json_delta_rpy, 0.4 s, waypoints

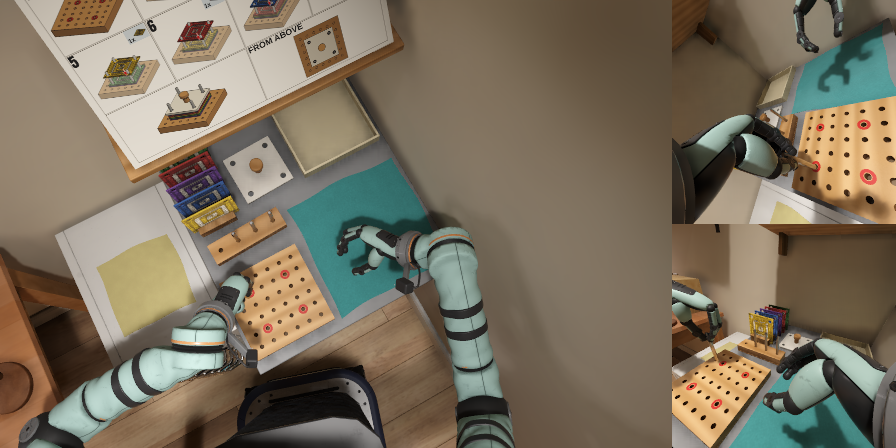R 429 -161 135, -25 59 -77, 92 39 0, 30, tips 13 18 105, 18 60 105, 4 61 105. L 404 42 116, 0 0 -100, -90 43 0, 0, tips 12 -33 104, 20 -47 105, 5 -42 105. Base. Camera 275 -95 1147, 22 -5 -97, -19 -98 1

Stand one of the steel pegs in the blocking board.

{"right": {"position": {"x": 0.0, "y": -0.2, "z": 0.0}, "rotation": {"roll": 0.0, "pitch": -0.1, "yaw": 0.0}, "grip": 0.38, "thumb": {"thumb_x": 0.2, "thumb_y": 0.1, "thumb_z": 0.0}, "index": {"index_x": 0.0, "index_y": 0.2, "index_z": 0.0}, "middle": {"middle_x": 0.0, "middle_y": 0.1, "middle_z": 0.0}}, "left": {"position": {"x": -60.4, "y": -26.4, "z": -2.2}, "rotation": {"roll": 0.0, "pitch": 0.4, "yaw": -0.1}, "thumb": {"thumb_x": 0.0, "thumb_y": -4.0, "thumb_z": -1.0}, "index": {"index_x": -0.8, "index_y": 3.5, "index_z": -0.7}, "middle": {"middle_x": 0.0, "middle_y": 0.0, "middle_z": -0.2}}, "base": {"forward": 0.1, "left": 0.1, "turn_left": 0.0}}
